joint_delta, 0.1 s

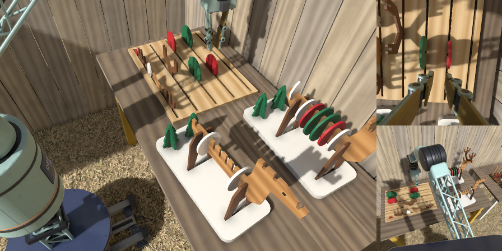R joints -10 47 81 -1 53 -74, 918 159 214, -1 -1 -100, 100 -9 -1, 28. Torso joints 128. Base. Camera 336 -698 875, 31 57 -76, 89 -46 1

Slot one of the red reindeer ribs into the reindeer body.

R483532466506492474500
